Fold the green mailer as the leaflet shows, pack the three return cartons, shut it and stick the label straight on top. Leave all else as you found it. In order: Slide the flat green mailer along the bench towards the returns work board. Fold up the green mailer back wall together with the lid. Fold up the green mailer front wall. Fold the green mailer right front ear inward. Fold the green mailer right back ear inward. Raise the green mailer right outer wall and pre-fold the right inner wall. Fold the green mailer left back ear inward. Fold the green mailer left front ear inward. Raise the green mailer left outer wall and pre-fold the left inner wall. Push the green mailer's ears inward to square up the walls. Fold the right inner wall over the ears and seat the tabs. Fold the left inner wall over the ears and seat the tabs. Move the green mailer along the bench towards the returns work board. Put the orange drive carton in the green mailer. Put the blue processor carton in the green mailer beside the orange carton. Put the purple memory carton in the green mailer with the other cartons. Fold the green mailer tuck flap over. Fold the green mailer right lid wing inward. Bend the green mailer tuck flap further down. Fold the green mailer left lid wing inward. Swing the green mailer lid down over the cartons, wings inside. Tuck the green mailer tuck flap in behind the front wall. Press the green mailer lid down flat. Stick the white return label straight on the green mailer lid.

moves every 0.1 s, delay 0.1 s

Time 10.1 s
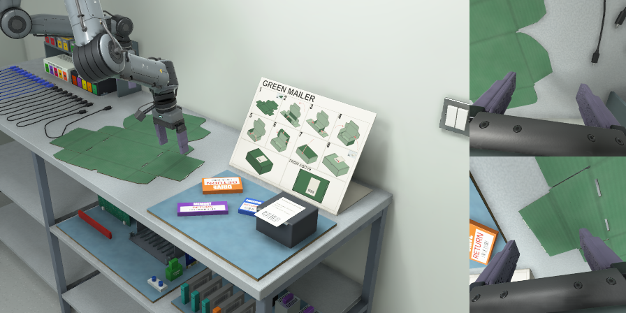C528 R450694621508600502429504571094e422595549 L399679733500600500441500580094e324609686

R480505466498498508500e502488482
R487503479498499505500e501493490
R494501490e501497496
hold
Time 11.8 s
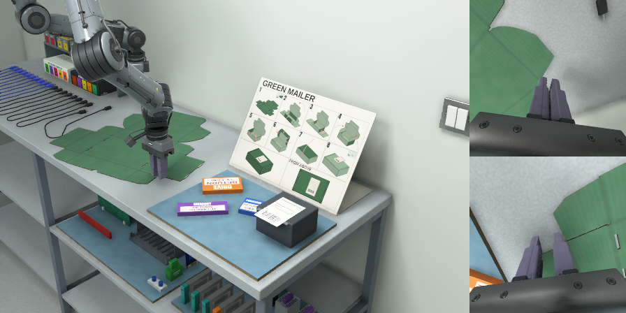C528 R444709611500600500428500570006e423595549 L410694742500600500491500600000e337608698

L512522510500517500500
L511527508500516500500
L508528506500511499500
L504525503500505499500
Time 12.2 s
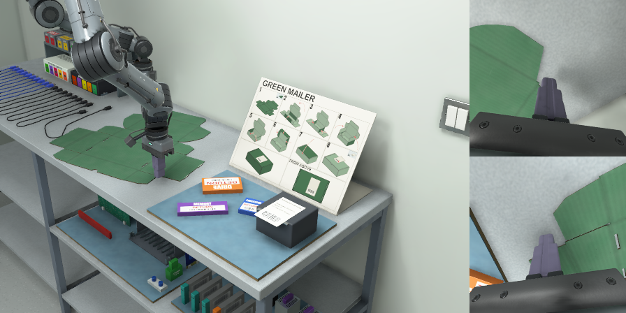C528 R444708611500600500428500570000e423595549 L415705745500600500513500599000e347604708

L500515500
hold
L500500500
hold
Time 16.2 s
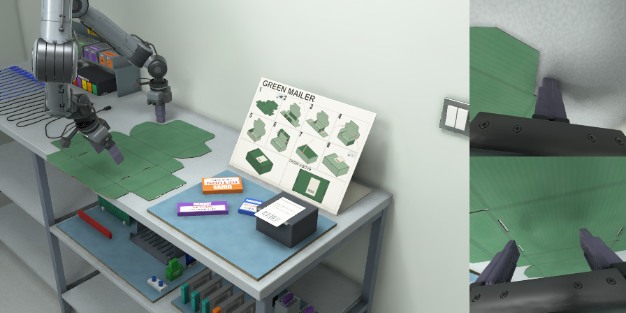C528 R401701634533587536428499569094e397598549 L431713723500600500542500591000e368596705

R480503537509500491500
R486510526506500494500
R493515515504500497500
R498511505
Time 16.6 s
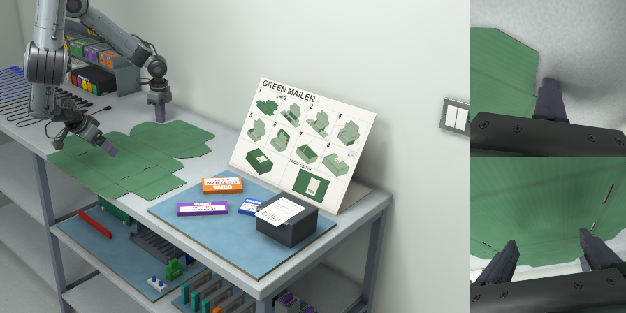C528 R395705647542579544428500569094e388603561 L431713723500600501542500591000e368596705

hold
hold
hold
hold
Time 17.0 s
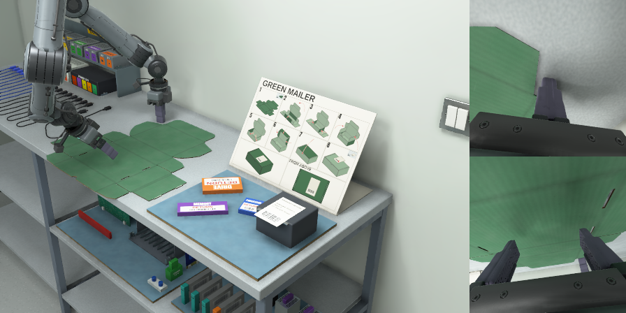C528 R395705647542579544428499569094e388603562 L431713723500600500542500591000e368596705

hold
R500501499
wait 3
R500508500 L500501499
R499515500 L499501499
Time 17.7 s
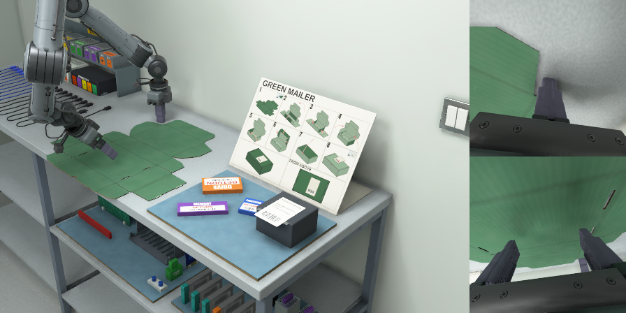C528 R395706647542579544428499569094e387604563 L431713723500600500542500591000e368596705

R499514501
R499510500 L499502499
R500507499
R500509499500500500500
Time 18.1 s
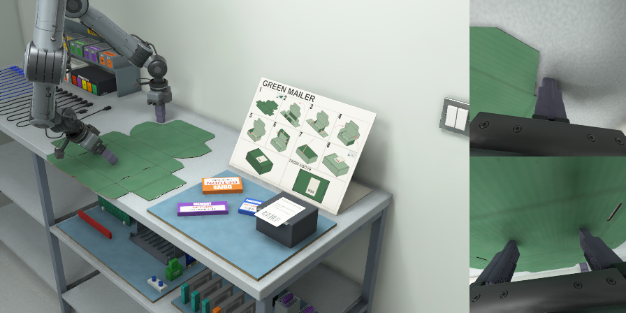C528 R395711647542579544428500569094e386604566 L431713723500600501542500591000e368596705

L497502496
L494501494
L492501492
L493501493
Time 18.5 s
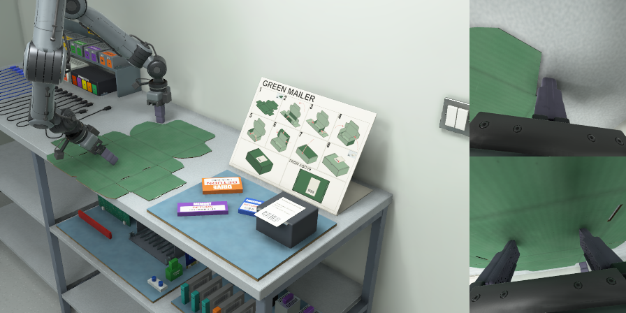C528 R395711647543578545428500569094e386604566 L430713722500600501542499591000e363599703

hold
hold
L497500498
L497498498
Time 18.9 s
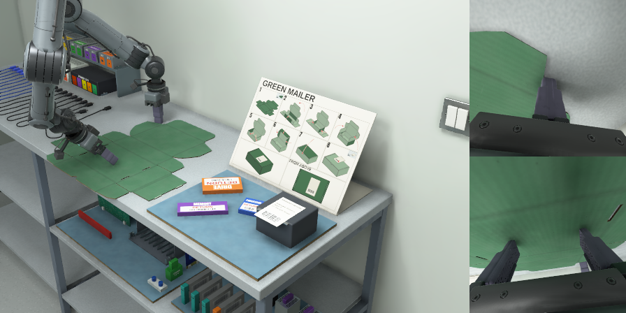C528 R395711647543578545428500569094e386604566 L429713721501600501541499591000e362600703

L497494498
L497489497
L495481496
L494474493498501500500
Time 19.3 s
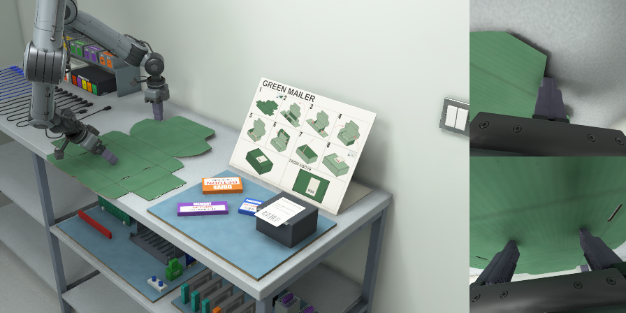C528 R395711647543578545428500569094e386604566 L429708721501600501541499591000e355603702

L490468489496506497500
L486464484493511494500
L481465478492513492500
L477469473492513492500
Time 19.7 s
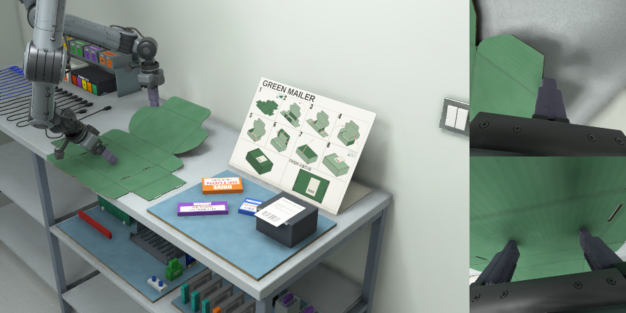C528 R395711647543578545428500569094e386604566 L425691717510599493552501585000e338608695

L477478474494512493500
L483487481496509495500
L495500494498502500500
L506512507501496505500
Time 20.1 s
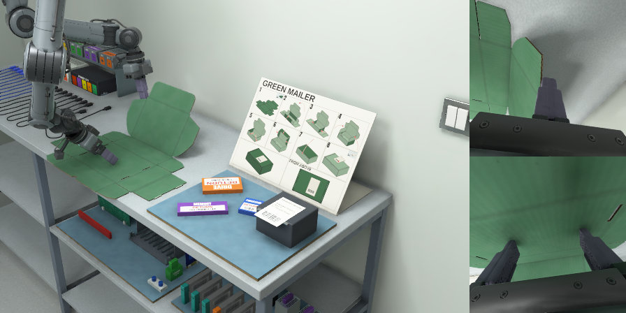C528 R395711647543578545428500569094e386604566 L419685710516598486561501579000e331609686

L514522516504492508500
L516528519505490510530
L514526519503494510500
L509519516501500510500
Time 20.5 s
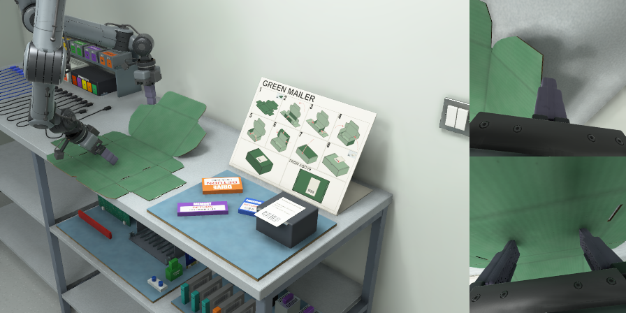C528 R395711647543578545428500569094e386604566 L426695718504600493551503586000e344606698

L503507512498507509500
L497497509495511508540
L493493505494513507540
L492493500493513505540
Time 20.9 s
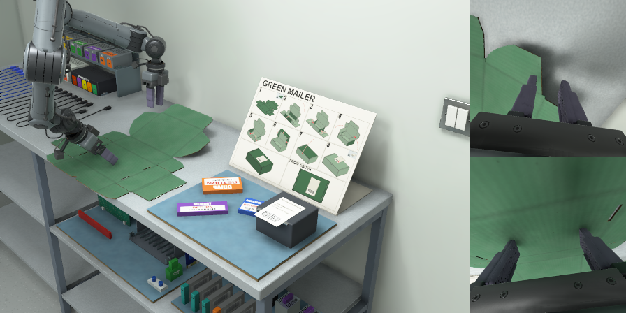C528 R395711647543578545428500569094e386604566 L426696722490599489562515577049e354603703

L488495493495508504540
L484497487498503502530
L482499483
L485499485
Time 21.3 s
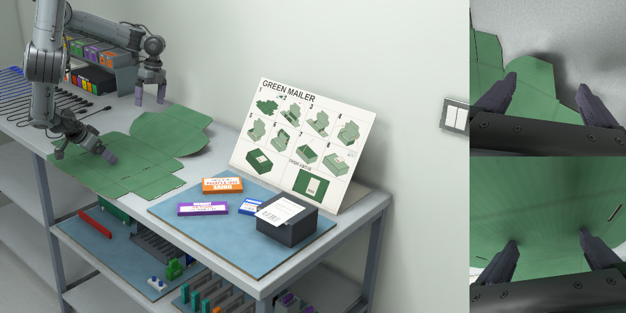C528 R395711647543578545428500569094e386604566 L419694717486598485567521571094e350605700

L491499491
hold
hold
hold
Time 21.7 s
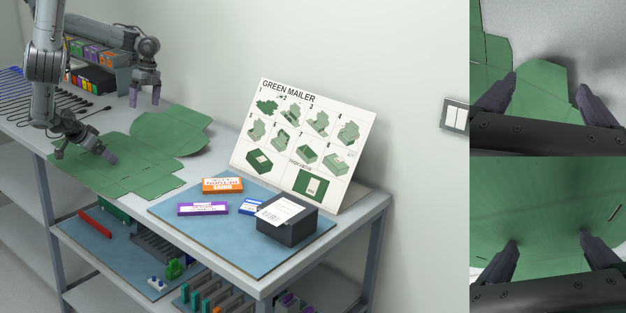C528 R395711647543578545428500569094e386604566 L417694715486598485567520571094e347606698

L499512499500501500500
L498525498
L496530497
L495530496
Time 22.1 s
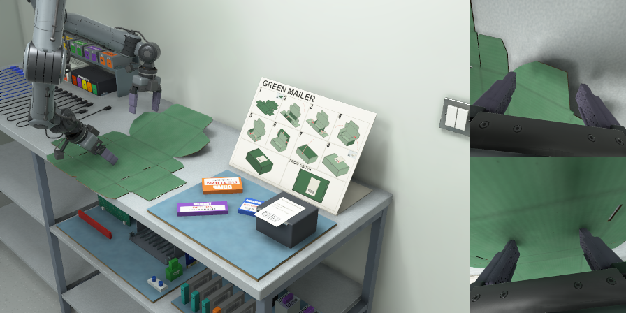C528 R395711647543578545428500569094e386604566 L416702714486598485568521571094e350604701

L493523494
L492512492
L492498491499499499500e486506488
L494487493498499498500
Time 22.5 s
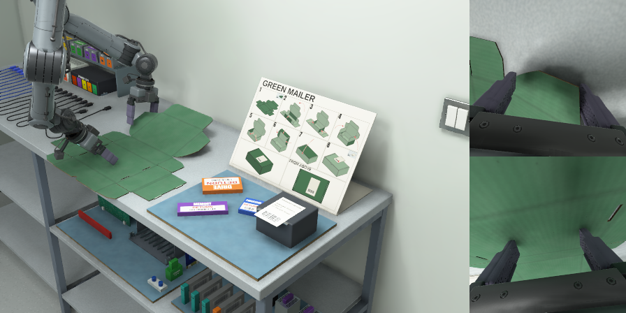C528 R395711647543578545428500569094e386604566 L414708711487598485567520571094e349605700

L493482491497499498500
L492479490497500497482
L492477489497499494500
L493476488497498490462
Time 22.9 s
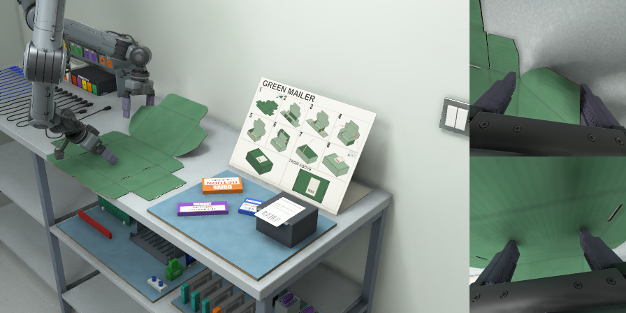C528 R395711647543578545428500569094e386604566 L411699707493598480568519571094e339608692

L492475485497499487500
L490474484498499485460
L487476482500499487460
L485481481502499490460
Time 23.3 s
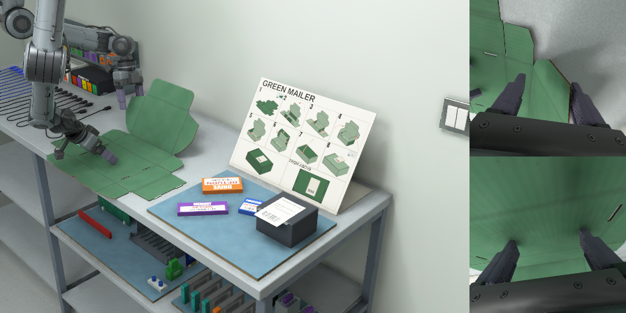C528 R395711647543578545428500569094e386604566 L407688701514596477569507572052e324608678

L484486482503500492468
L484489483504500494500
L485492485504500495500
L487494487503500496500
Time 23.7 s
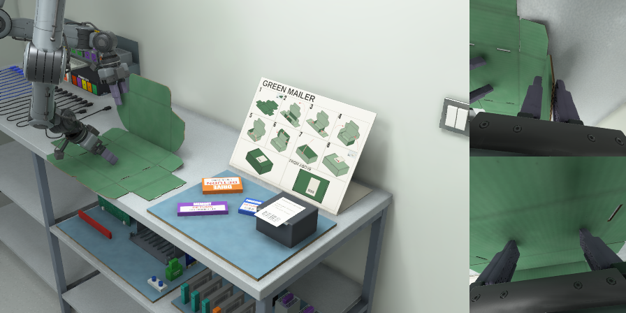C528 R395711647543578545428500569094e386604566 L401683693524595482569496572021e308606674

L492497493502500498500
L497499498
hold
hold
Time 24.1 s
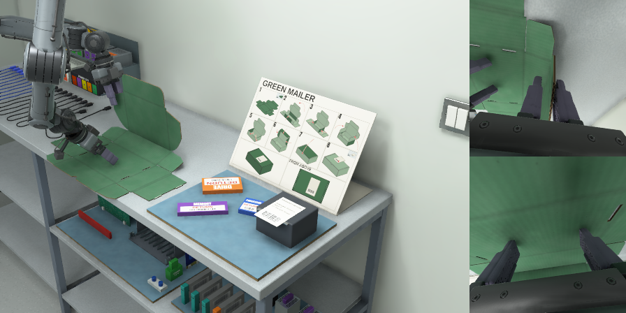C528 R395711647543578545428500569094e386604566 L399682691526595484569494572021e304605675

L502507501
L505514501
L507517501
L508518501499500501500
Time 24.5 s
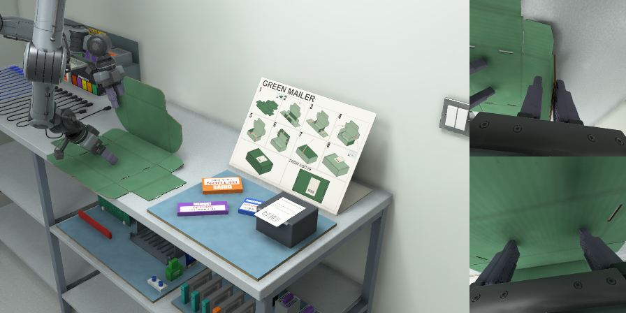C528 R395711647543578545428500569094e386604566 L401687692526595484569494573021e306606678

L507517500
L505513501e509502503
L502508501
hold
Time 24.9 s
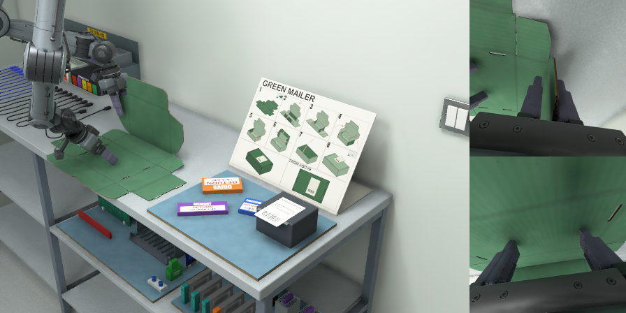C528 R395711647543578545428500569094e386604566 L404692692525595483569495573021e310607679

hold
L499500500500500500479
hold
hold
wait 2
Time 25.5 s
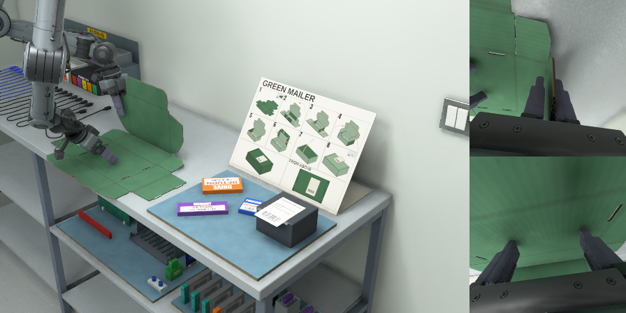C528 R395711647543578545428500569094e386604566 L404692692525595483569495573007e310607679

hold
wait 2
L496492497501500500500
L492484494
L489480490501501500500
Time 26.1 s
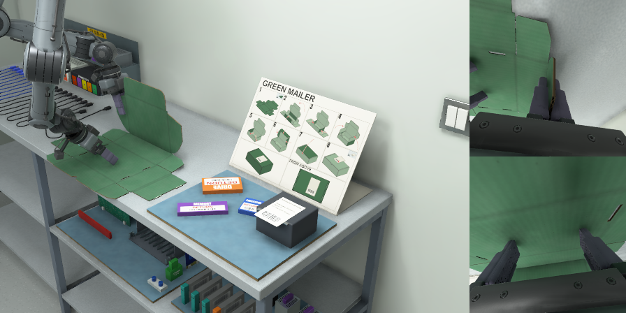C528 R395711647543578545428500569094e386604566 L403690691526595484568494573006e307606678

L486480488
L484483485
L483487483
L483491482
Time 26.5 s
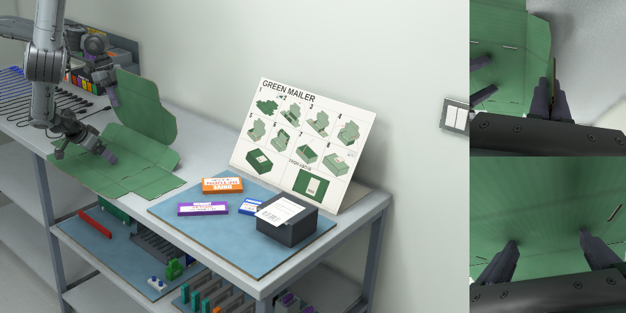C528 R395711647543578545427500569094e386604566 L398681687527595486568491573006e298603676

L483495481
L482499481
L482503480
L481507479
